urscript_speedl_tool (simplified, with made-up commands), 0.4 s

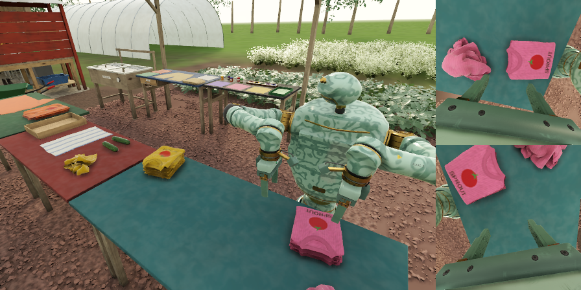R 175 519 642, 7 100 -4, -55 1 -84, 80. L 364 518 523, -9 99 6, 55 0 83, 80. Base. Camera 786, -1 48 88, 100 2 0

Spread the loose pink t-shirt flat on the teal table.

right: speedl(in_tool([0.000, 0.000, 0.000, 0.00, 0.00, 0.00]), a=5)
right: rq_move(69)
left: speedl(in_tool([0.000, 0.000, 0.000, 0.00, 0.00, 0.00]), a=5)
left: rq_move(70)
set_base([0.034, 0.134, -0.035])
